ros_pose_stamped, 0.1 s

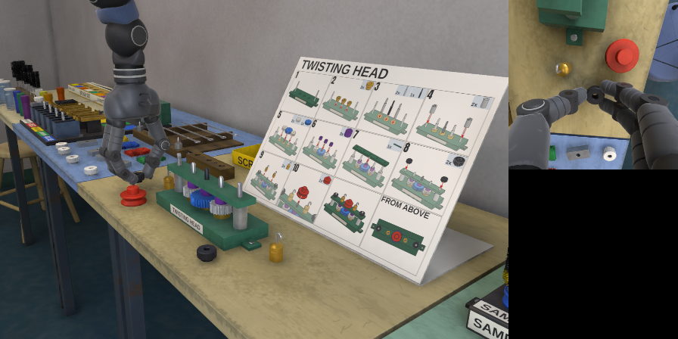R 540 232 39, 0 -2 -100, -99 -17 0, 17, tips 0 -20 176, 15 19 178, -15 20 178. Base. Camera 316 -657 334, 46 83 -31, 88 -48 0
pose: {position: {x: 0.5404, y: 0.2316, z: 0.0387}, orientation: {x: 0.764, y: -0.645, z: 0.007, w: 0.005}}
gripper: {position: 0.0174}
thumb: {thumb_x: 0.0000, thumb_y: -0.0202, thumb_z: 0.1760}
index: {index_x: 0.0152, index_y: 0.0194, index_z: 0.1775}
middle: {middle_x: -0.0152, middle_y: 0.0200, middle_z: 0.1777}
base: {forward: 0.0000, left: 0.0000, turn_left: 0.000}

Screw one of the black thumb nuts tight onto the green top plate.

pose: {position: {x: 0.5478, y: 0.2171, z: 0.0678}, orientation: {x: 0.812, y: -0.583, z: 0.006, w: 0.004}}
gripper: {position: 0.0025}
thumb: {thumb_x: 0.0000, thumb_y: -0.0099, thumb_z: 0.1720}
index: {index_x: 0.0152, index_y: 0.0121, index_z: 0.1752}
middle: {middle_x: -0.0152, middle_y: 0.0115, middle_z: 0.1748}
